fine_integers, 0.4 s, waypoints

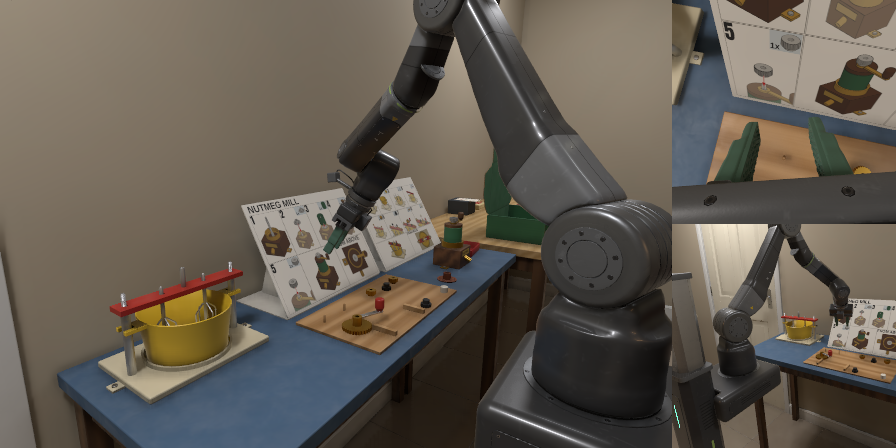R 633 -181 170, 48 16 -86, 30 -96 -1, 42. Base. Camera 33 582 434, 60 -77 -21, -79 -61 0
63306,-18103,16963,-29167,-4364,-7933,4226,0,0,0

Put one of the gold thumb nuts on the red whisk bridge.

60519,-28199,11332,-29628,-3010,-8003,4226,-2,-1,0
